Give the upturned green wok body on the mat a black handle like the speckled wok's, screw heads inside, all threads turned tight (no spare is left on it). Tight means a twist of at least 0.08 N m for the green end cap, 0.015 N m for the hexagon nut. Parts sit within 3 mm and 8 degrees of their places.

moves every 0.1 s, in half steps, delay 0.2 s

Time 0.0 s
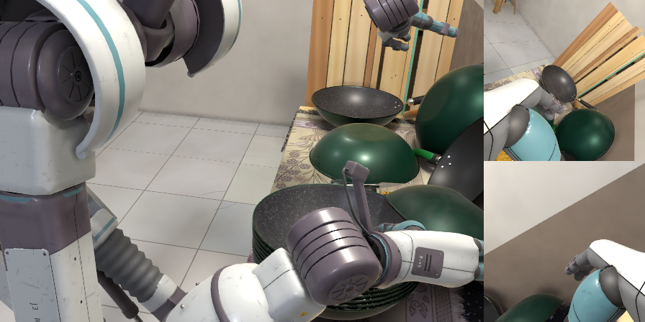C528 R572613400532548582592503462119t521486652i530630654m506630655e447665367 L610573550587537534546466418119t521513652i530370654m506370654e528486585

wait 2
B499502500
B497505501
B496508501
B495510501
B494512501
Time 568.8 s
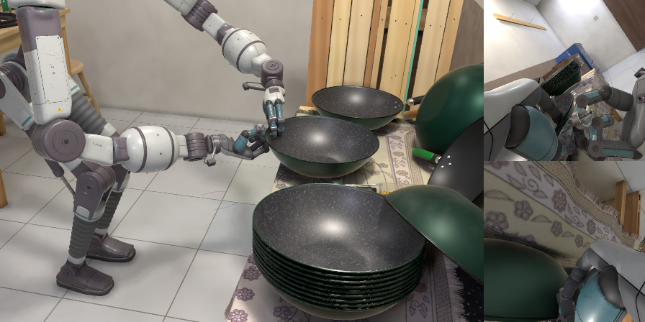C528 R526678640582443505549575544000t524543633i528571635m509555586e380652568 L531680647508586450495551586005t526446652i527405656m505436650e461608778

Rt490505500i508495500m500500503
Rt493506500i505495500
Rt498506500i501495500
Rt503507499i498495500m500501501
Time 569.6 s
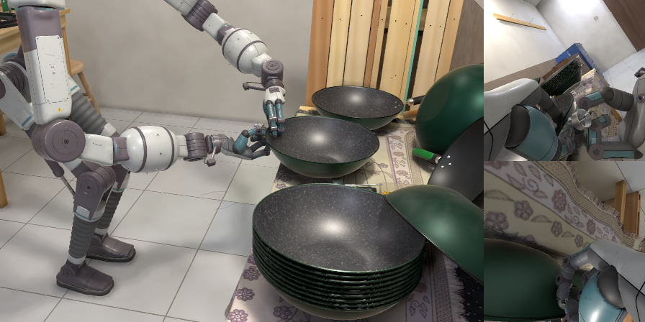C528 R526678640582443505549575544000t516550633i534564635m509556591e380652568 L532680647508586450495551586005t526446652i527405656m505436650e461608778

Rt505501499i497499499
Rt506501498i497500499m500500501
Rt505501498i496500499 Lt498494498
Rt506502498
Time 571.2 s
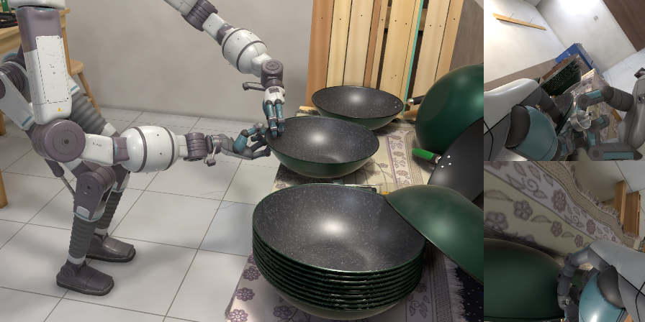C528 R526678640582443505549575544000t513547633i537567635m509555592e380652568 L531680647508586450495551586005t526446652i527405656m505437650e461608778

Rt505505499
Ri497498500
Rt504502499
Rt504501499i498501500
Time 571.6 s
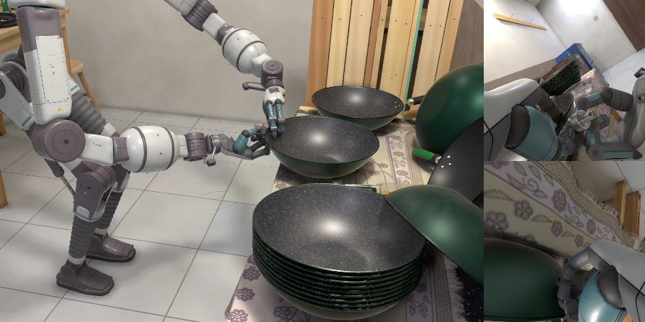C528 R526678640582443505549575544000t516550633i534563634m509555592e380652568 L531680647508586450495551586005t526446652i527405656m505437650e461608778

Rt505501498i498501499
Rt505500498i497501499
Rt506501498i497501499
Rt506501499i497500499
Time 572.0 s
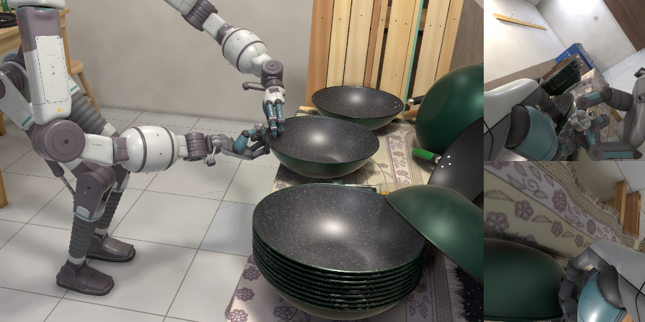C528 R526678640582443505549575544000t520549632i531565634m509555592e380652568 L531680647508586450495551586005t526446652i527405656m505437650e461608778

hold
Rt502498500i499503501 Lm500501500
Rt501495500i499506501 Lt498494498
Rt500493500i499508501
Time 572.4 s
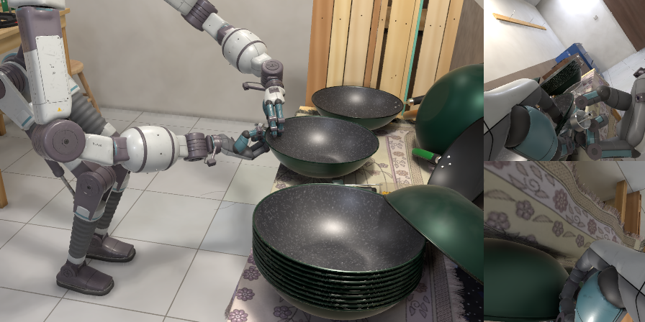C528 R526678639582443505549575543000t525548632i528566634m509555592e380652568 L531680648508586450495551586005t526446652i527405656m505437650e461608778

Rt497495500i500506501
Rt493499500i504504501
Rt490503500i509498500 Li500501500
Rt490506500i509495500
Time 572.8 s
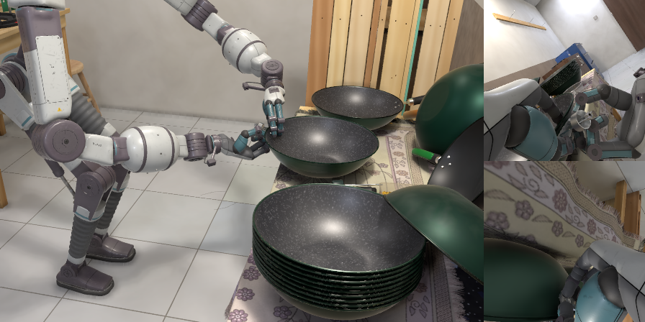C528 R526678640582443505549575544002t521542632i530572635m509555592e380652568 L531680647508586450495551586004t526446652i527405656m505437651e461608778

Rt494506500i505494500
Rt499506500i500495500
Rt504506500i497495499
Rt505505500i496495499
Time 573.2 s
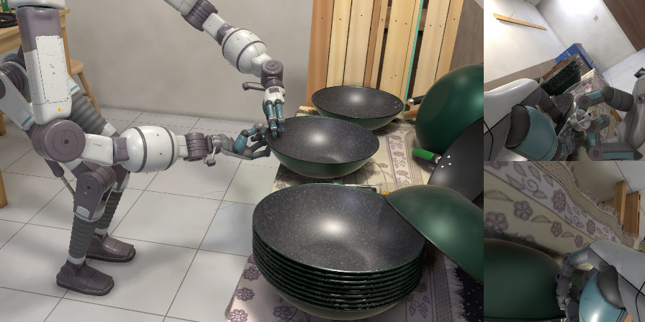C528 R526678640582443505549575544000t514549632i536566635m509555592e380652568 L531680647508586450495551586004t526445652i526405656m505436651e461608778

hold
Rt504502499i498499499
Rt505501499i498500499
Rt505501498i498501499
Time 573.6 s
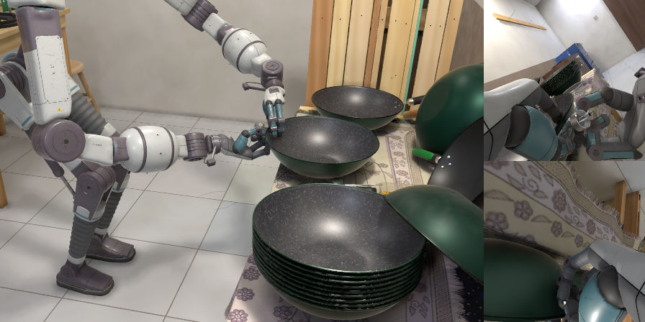C528 R526678640582443505549575544000t516550633i533563634m509555592e380652568 L532680647508586450495551586004t526445652i526405656m505436651e461608778

Rt505500499i497501500
Rt506500499i497500500
Ri496500499
Rt505501499
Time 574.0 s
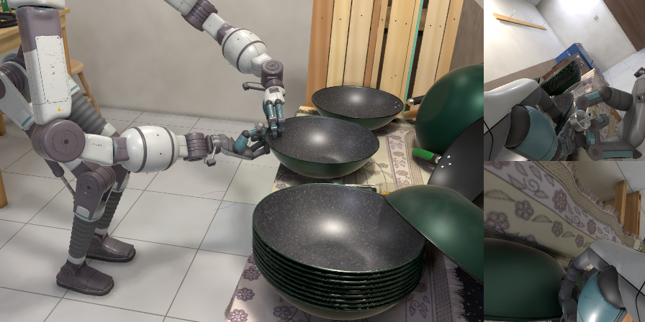C528 R526678639582443505549575544000t521548633i530565635m509555592e380652568 L532680647508586450495551586004t526445652i526405656m505436651e461608778

hold
Rt501497500i499505501
Rt500493500i499508501
Rt499493500
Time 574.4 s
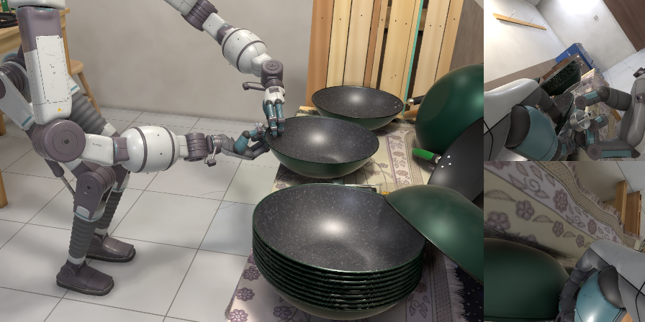C528 R527678639582443505549575543000t525548632i528566634m509555592e380652568 L531680648508586450495551586004t526445652i526405656m505436651e461608778

Rt496496500i503506501
Rt491501500i507502502
Rt489505500i509498501
Rt492507500i507495500
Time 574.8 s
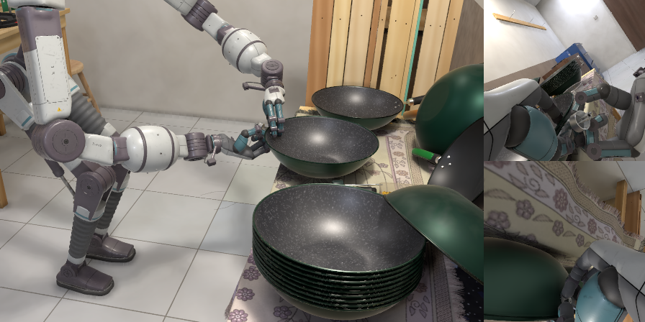C528 R526678640582443505549575544002t521541633i531572634m509555593e380652568 L531680648508586450495551586004t526445652i526405656m505436651e461608778

Rt497506500i503495500
Rt502506500i498495500
Rt505506499i496495499
Rt505504500i496496499
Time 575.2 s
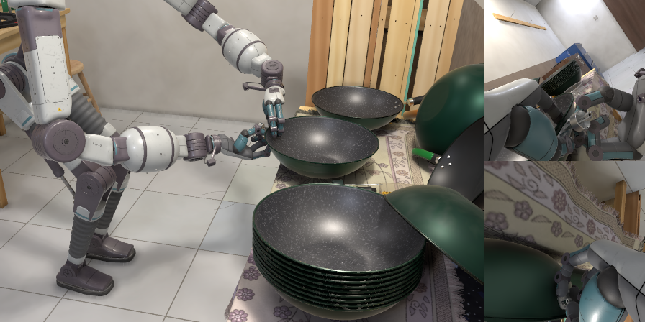C528 R526678640582443505549575544000t514549633i537566635m509555593e380652568 L531680647508586450495551586004t526445652i526405656m505436651e461608778

Rt504502499
Rt504501499i498500500
Rt504501499 Li501500500
Rt504500499i497502500
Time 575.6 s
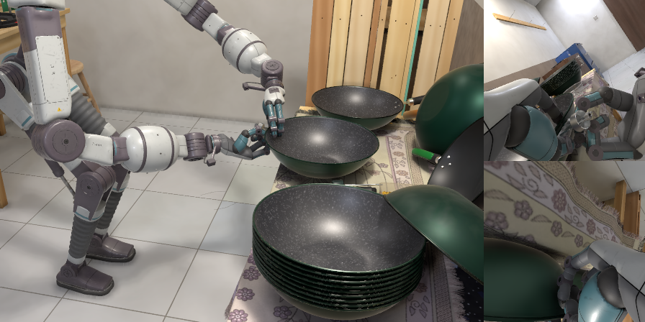C528 R526678640582443505549575544000t518550633i533563634m509555593e380652568 L531680647508586450495551586004t526445652i526405656m505436651e461608778

Rt505500499
Rt506500499i497501499
Rt505501499i497500499
Rt504501499
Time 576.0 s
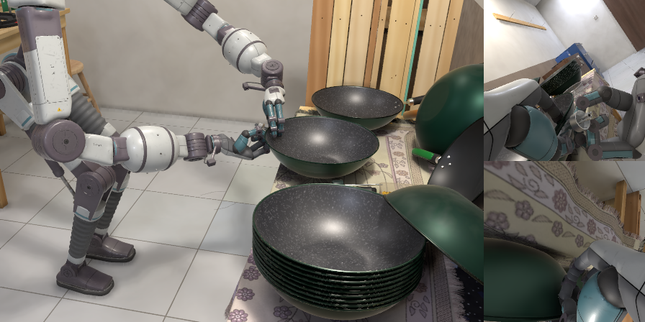C528 R526678639582443505549575544000t523548633i529565634m509555593e380652568 L532680647508586450495551586004t526445652i527404656m505436651e461608778

Rt501497500i498504501
Rt501495500i499507501
Rt500494500i499508501
Rt497496500i501507501
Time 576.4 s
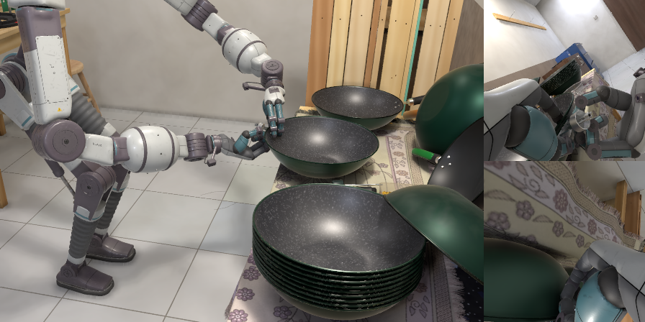C528 R527677639582443505549575543000t525544633i528567634m509555593e380652568 L531680648508586450495551586005t526445652i527404656m505436651e461608778

Rt493499500i506504502
Rt490503500i509500501
Rt490506500i508496501
Rt495506500i504495500
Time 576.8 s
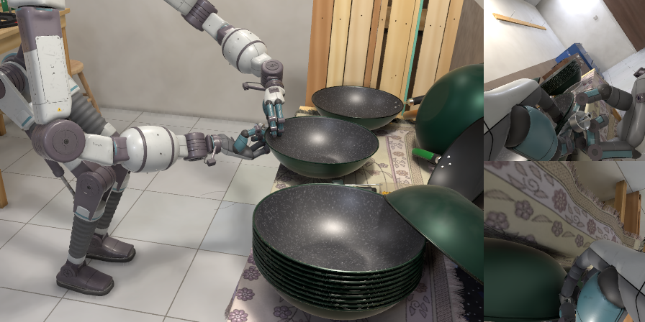C528 R526678640582443505549575544000t519543633i533571635m509555593e380652568 L531680647508586450495551586005t526445652i527404656m505436651e461608778

Rt500506500i499495500
Rt504506500i496494499 Lm500501500
Rt505505499
Rt504503499
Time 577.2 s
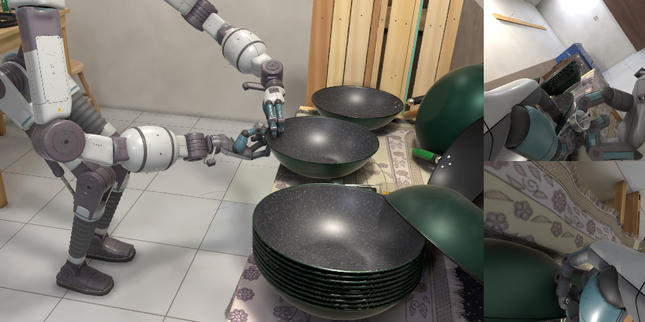C528 R526678640582443505549575544000t515550633i535565635m509555593e380652568 L531680647508586450495551586005t526445652i527404656m505436651e461608778

Rt504501499i498500499
Rt504501499 Lt498496499
Rt504500499i497501500
Rt505500499i497501500 Li500502500
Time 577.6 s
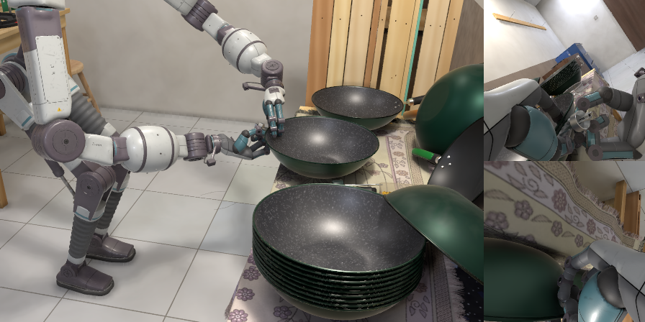C528 R526678640582443505549575544000t518550633i532563634m509555593e380652568 L531680647508586450495551586005t526445652i527404656m505436651e461608778

Rt506500499
Ri497501499
Rt504501499 Lt498495498
hold
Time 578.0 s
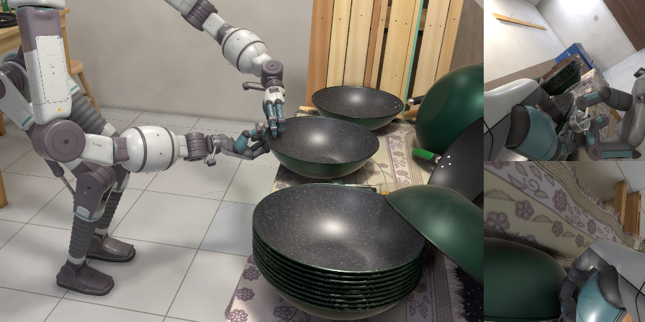C528 R526678639582443505549575544000t523548633i529565634m509555593e380652568 L531680647508586450495551586005t526445653i527405656m505436651e461608778

Rt501496500i499505501
Rt501493500i499508501
Rt499493500i500508501
Rt495497500i504506501
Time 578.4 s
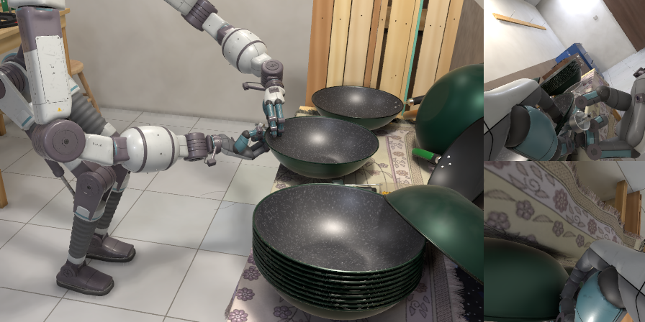C528 R527677639582443505549575543000t525545632i528567634m509555593e380652568 L531680648508586450495551586005t526446652i527405656m505436651e461608778

Rt491502500i508502502 Lt498495498
Rt489506500i509498501
Rt493506500i506495500
Rt498506500i501495500
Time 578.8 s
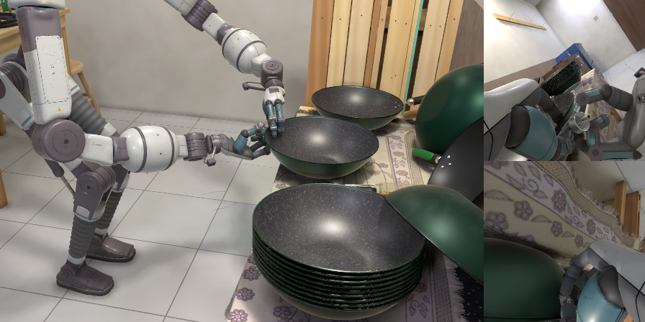C528 R526678640582443505549575544000t516544633i535571635m509555593e380652568 L531680647508586450495551586004t526445652i527405656m505436651e461608778

Rt503506499i497494499
Rt505506499i496494499
Rt505503500i497496499
Ri498499500
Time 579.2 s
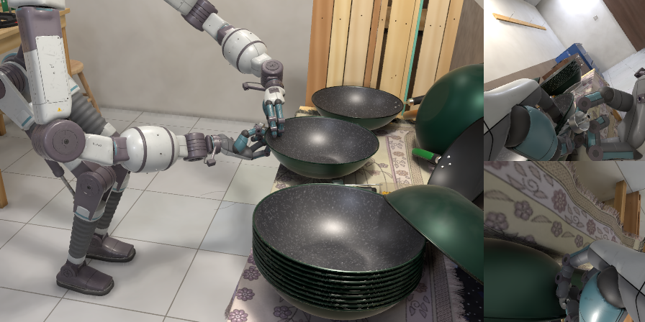C528 R526678640582443505549575544000t516550632i535563634m509555593e380652568 L531680647508586450495551586005t526445652i527404656m505436651e461608778

Rt503501499i498501500
Rt503500499i498502500
Rt504500499i497502500
Rt505500499i497502500
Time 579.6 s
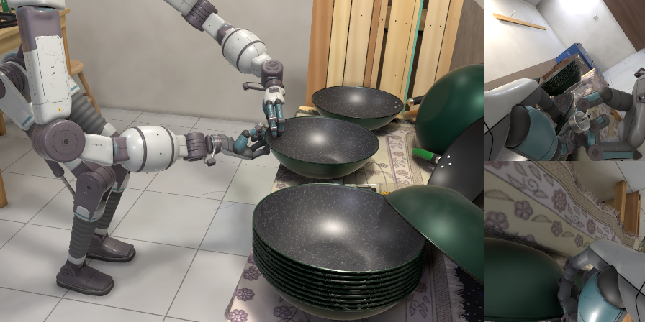C528 R526678640582443505549575544000t519550633i532563634m509555593e380652568 L531680647508586450495551586005t525445652i527404656m505436651e461608778

Rt505500499i497501500
Rt505500499i498501500
hold
Rt502496500i499505501
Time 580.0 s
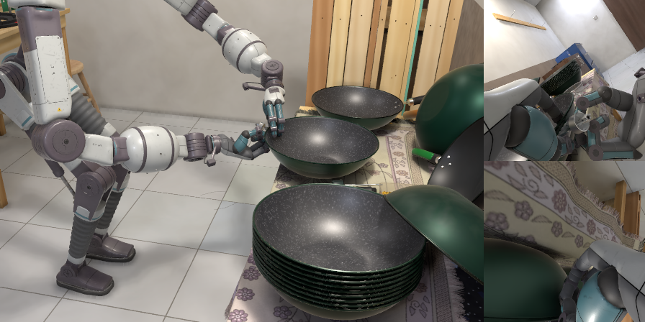C528 R526678640582443505549575544000t523548632i529565634m509555593e380652568 L531680647508586450495551586005t525445652i527404656m505436651e461608778

Rt501494500i499507501 Lm500502499
Rt500493500i499508501
Rt496496501i502504501
Rt492500500i507500500
